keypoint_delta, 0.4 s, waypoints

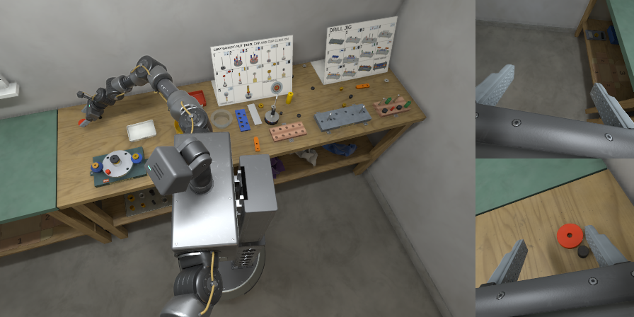R -740 1172 853, -75 65 -13, -17 1 99, 82. L -636 835 -157, -76 65 -7, -8 0 100, 108. Base. Camera 1244, 4 88 48, 100 -4 0

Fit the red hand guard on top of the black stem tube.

R492519514492500506502499517 L500500500 B500500500
